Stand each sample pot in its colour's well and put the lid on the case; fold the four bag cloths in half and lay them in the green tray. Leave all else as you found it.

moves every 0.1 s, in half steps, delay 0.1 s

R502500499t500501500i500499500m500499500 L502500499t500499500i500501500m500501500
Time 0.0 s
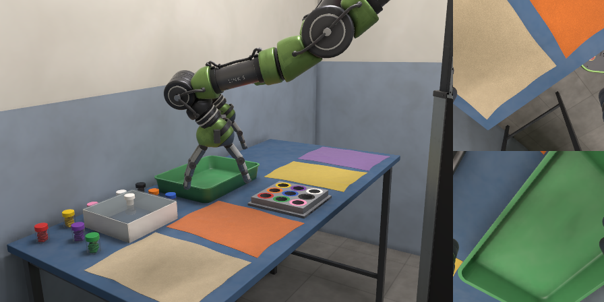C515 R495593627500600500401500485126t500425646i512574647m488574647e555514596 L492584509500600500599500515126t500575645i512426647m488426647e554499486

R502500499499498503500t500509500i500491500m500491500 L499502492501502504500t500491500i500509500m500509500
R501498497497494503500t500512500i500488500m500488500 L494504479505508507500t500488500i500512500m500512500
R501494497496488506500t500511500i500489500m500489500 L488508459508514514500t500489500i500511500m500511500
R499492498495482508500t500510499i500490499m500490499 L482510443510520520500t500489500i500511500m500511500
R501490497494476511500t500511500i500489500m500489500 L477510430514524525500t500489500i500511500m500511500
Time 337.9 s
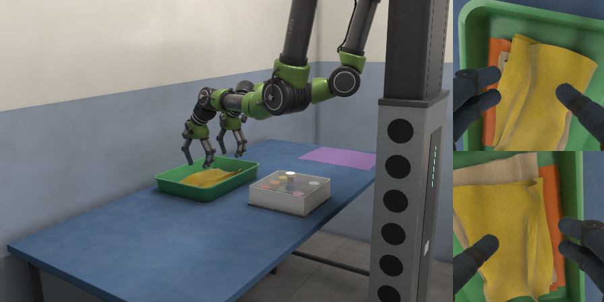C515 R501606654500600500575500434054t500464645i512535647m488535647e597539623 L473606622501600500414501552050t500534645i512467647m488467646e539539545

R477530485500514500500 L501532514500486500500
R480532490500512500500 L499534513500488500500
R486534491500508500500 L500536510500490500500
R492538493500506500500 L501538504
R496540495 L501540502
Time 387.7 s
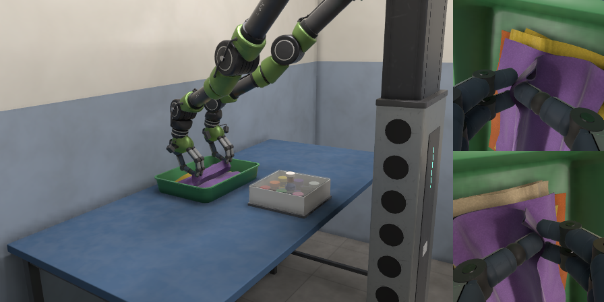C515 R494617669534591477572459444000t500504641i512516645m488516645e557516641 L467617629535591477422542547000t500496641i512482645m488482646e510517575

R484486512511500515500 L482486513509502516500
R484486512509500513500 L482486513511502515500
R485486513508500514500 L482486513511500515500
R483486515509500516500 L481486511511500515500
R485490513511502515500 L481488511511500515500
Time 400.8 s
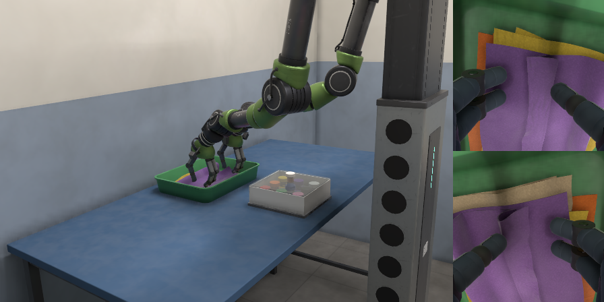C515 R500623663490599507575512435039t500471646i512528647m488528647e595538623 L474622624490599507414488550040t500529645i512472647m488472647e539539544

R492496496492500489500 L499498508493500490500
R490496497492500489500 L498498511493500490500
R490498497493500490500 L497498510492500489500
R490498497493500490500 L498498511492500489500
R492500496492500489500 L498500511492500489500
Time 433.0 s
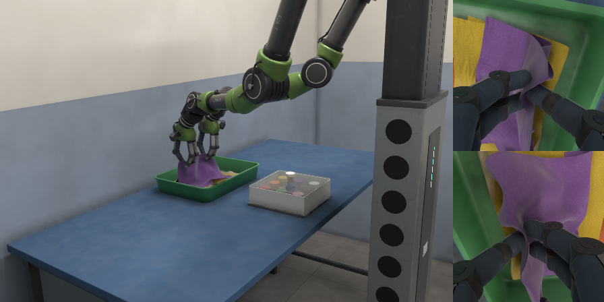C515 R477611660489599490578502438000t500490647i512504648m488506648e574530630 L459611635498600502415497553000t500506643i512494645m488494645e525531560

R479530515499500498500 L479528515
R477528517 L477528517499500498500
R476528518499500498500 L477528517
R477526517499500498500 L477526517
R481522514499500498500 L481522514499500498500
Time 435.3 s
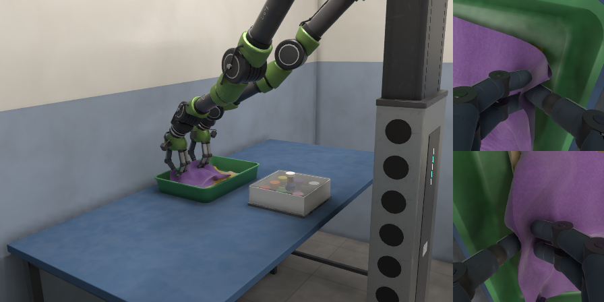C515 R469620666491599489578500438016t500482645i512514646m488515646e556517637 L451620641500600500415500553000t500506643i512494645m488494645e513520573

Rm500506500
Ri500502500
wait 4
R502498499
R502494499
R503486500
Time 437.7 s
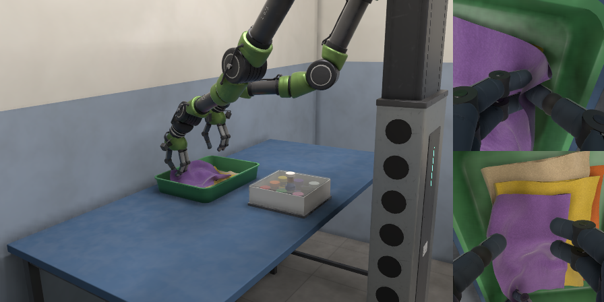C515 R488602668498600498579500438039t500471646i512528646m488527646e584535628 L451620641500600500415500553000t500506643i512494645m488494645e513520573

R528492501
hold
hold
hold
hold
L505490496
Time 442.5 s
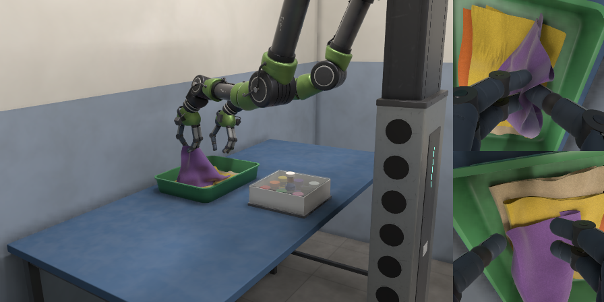C515 R491608678480596480577503437039t500471646i512528646m488527646e587535634 L464596636496600503414495550000t500506643i512494645m488494645e531535555

R467504485489508505500
R464504484489510505500
R464504482489510505500
R465504483490510507500
R465506483490510507500
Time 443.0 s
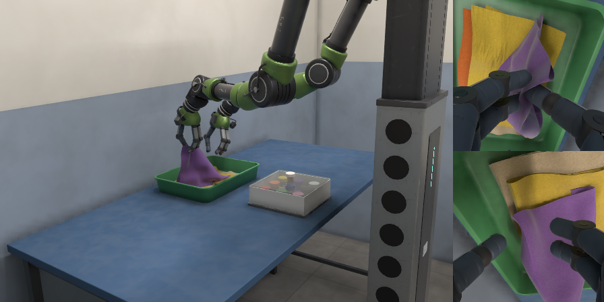C515 R483609675475593474573501431039t500471646i512528646m488527646e582532636 L464596636496600503414495550000t500506643i512494645m488494645e531535555

R468510484490508507500
R474520485494506505500
R479530485
R483536487498502501500
R488538487
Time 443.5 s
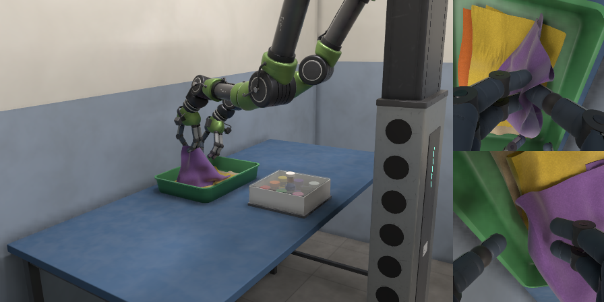C515 R477612672471591471570500428039t500471646i512528646m488527646e577530637 L464596636496600503414495550000t500506643i512494645m488494645e531535555

R488536487
R491532487
R494522492
hold
hold
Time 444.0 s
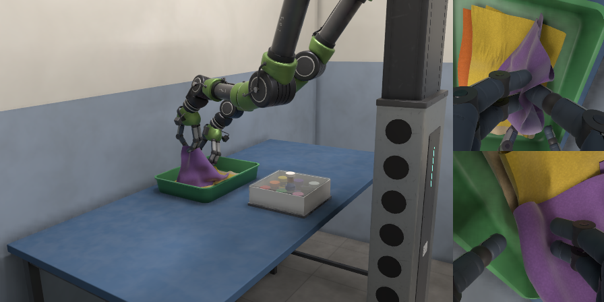C515 R475619670471591471569499428039t500471646i512528646m488527646e571527639 L464596636496600503414495550000t500506643i512494645m488494645e531535555

hold
hold
R503494500
R507488502
R509482506
R509478506
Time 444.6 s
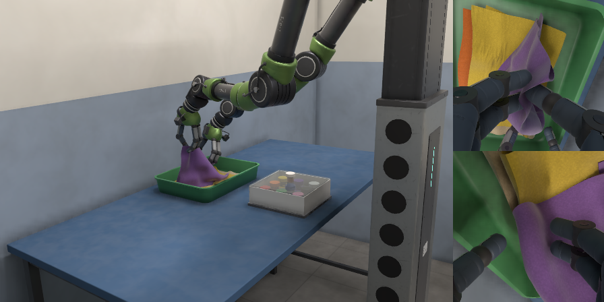C515 R475618670471591471569499428039t500471646i512528646m488527646e572527639 L464596636496600503414495550000t500506643i512494645m488494645e531535555

R508480507496498495500
R505482506493494490500
R499488506
hold
hold
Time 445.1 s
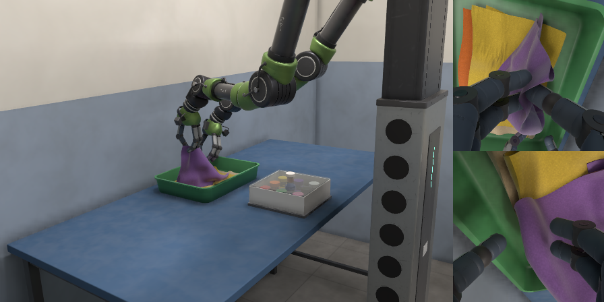C515 R476614671475591468571494430039t500471646i512528646m488527646e572527640 L464596636496600503414495550000t500506643i512494645m488494645e531535555

R502500499499500498500
hold
R502500499
hold
R500500500502500499500t500504500i500496500m500496500
R496500501499504488500t500505500m500495500
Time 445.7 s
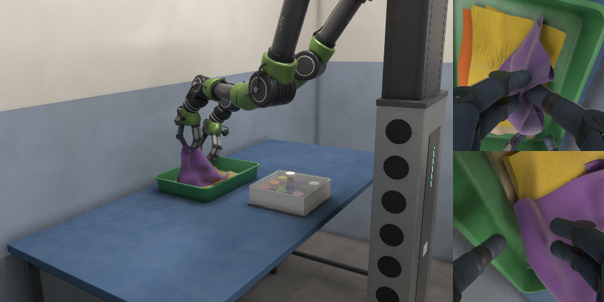C515 R476614672476591467571493430038t500472646i512527646m488527646e571526640 L464596636496600503414495550000t500506643i512494645m488494645e531535555

R492500503499508478500t500505500i500495500
R490502503499506481500t500503499i500498500m500498500
R491504502t500508498i500494499m500495499
R494508499t500502500i500499500m500499500
R496510498t500505499i500497499m500496499
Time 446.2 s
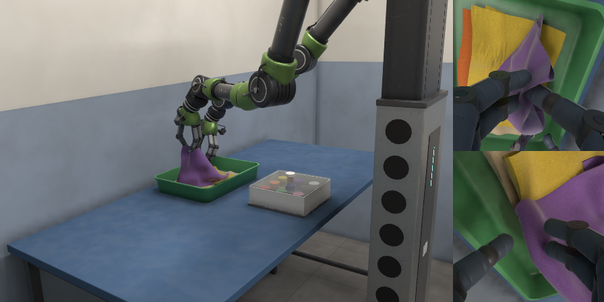C515 R474614672484593467568486428023t500480644i512521646m488521646e563521643 L464596636496600503414495550000t500506643i512494645m488494645e531535555

R496516495t500497501i500501501m500501501
R495518494
R495516494
R496512495m500501500
hold
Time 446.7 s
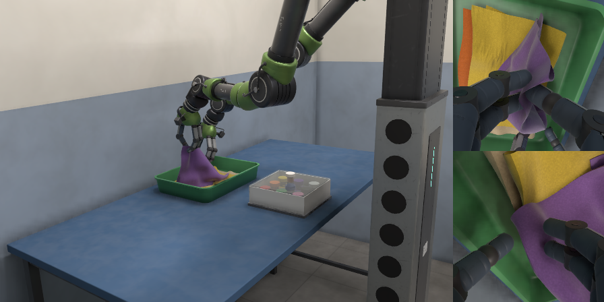C515 R473618671485593467568486428027t500477645i512522647m488521647e559516645 L464596636496600503414495550000t500506643i512494645m488494645e531535555

hold
hold
hold
R500506497502502503500
R499512496505502506500
R498516494507502510500
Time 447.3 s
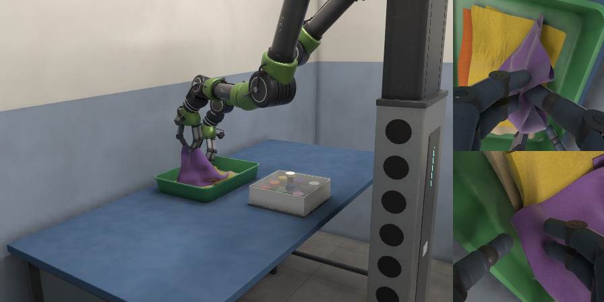C515 R473618671483593468568487427027t500477645i512522647m488522647e558516645 L464596636496600503414495550000t500506643i512494645m488494645e531535555

R498516494508504511500
hold
hold
hold
hold
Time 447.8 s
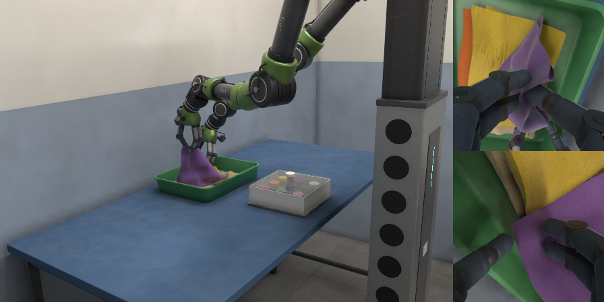C515 R472621670478593472567494426027t500477645i512522647m488522647e561519642 L464596636496600503414495550000t500506643i512494645m488494645e531535555

R502502499
hold
Rt500505500i500494500m500495500
hold
Rt500505500i500494500m500495500
Rt500505500i500494500m500495500
Rt500505500i500494500m500495500
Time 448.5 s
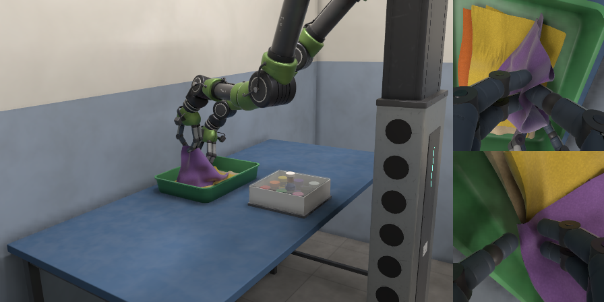C515 R472621670478593472567494426017t500482645i512516647m488517647e561519642 L464596636496600503414495550000t500506643i512494645m488494645e531535555

Rt500505500i500494500m500495500
Rt500505500i500494500m500495500
Rt500505500i500494500m500495500
Rt500505500i500494500m500494500
Rt500505500i500494499m500494500
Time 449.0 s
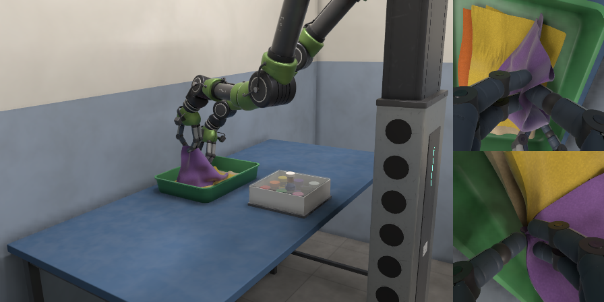C515 R472621670478593472567494426000t500491646i512507647m488509647e561519642 L464596636496600503414495550000t500506643i512494645m488494645e531535555

Rt500505500i500493499m500494500
Rt500505500m500494500
Rt500506499m500493499
Rt500507497i500493497m500493497
Rt500517491i500486493m500486493
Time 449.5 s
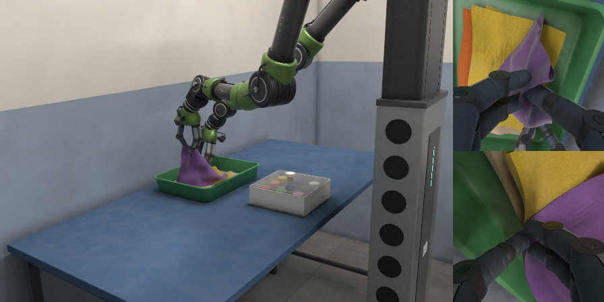C515 R472621670478593472567494426000t500493647i512504648m488506648e561519642 L464596636496600503414495550000t500506643i512494645m488494645e531535555

Rt500525485i500479489m500479489
Rt500526484i500480489m500478488
Ri500482490
hold
Rt500524486
hold
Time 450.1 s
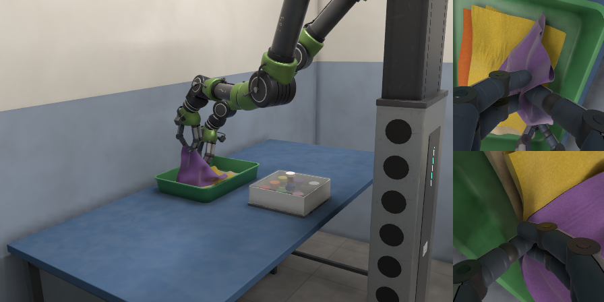C515 R472621670478593472567494426000t500496645i512498646m488504647e561519642 L464596636496600503414495550000t500506643i512494645m488494645e531535555

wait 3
Rt500519489i500488493m500483491
Rt500501496i500506499m500501497
Rt500482500i500524502m500516500
Rt500476501i500528501m500522500
Rt500472502i500522501m500523500
Rt500483501i500517500m500518500
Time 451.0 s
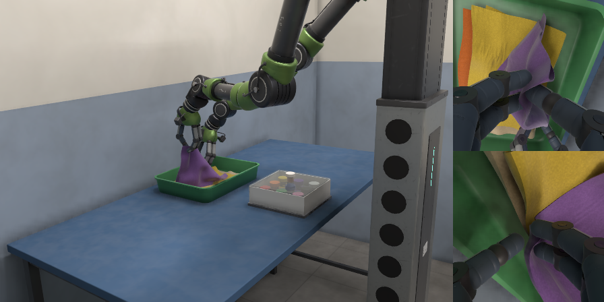C515 R472621670478593472567494426017t500482645i512516647m488516647e561519642 L464596636496600503414495550000t500506643i512494645m488494645e531535555

Rt500492500m500510500
hold
hold
hold
hold
hold
